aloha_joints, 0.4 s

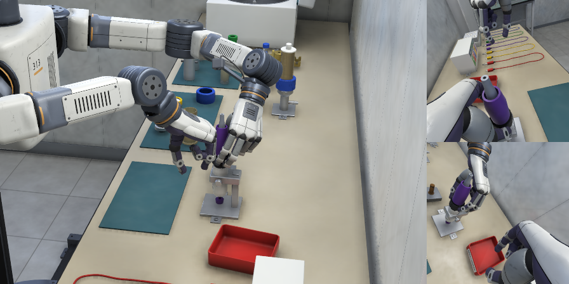R joints 128 63 -119 117 -88 53 -156, 518 -226 215, 1 0 -100, 87 50 1, 17, tips 15 24 124, 15 69 126, 7 43 74, -10 40 66, -21 39 60. L joints 84 16 -80 66 119 -73 -26, 553 -46 140, -40 -8 -91, -19 98 0, 32, tips 17 -23 125, 23 -70 125, 6 -69 125, -10 -43 56, -22 -42 51. Torso joints 596. Camera 713 -1379 897, -12 87 -47, 99 15 2
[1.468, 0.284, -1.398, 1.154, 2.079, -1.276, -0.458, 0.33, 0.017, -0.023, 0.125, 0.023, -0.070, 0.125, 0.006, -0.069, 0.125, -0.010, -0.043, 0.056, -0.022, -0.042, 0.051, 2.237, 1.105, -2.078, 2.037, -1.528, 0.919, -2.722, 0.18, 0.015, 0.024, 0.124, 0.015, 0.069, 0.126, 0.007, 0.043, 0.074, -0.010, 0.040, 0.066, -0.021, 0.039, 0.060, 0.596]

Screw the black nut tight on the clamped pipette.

[1.487, 0.049, -1.365, 0.761, 2.122, -1.654, -0.915, 0.18, 0.016, -0.052, 0.115, 0.022, -0.055, 0.121, 0.006, -0.056, 0.120, -0.010, -0.043, 0.056, -0.022, -0.042, 0.051, 2.236, 1.105, -2.078, 2.036, -1.527, 0.918, -2.723, 0.18, 0.015, 0.023, 0.124, 0.015, 0.069, 0.126, 0.007, 0.044, 0.074, -0.010, 0.041, 0.066, -0.021, 0.039, 0.060, 0.596]
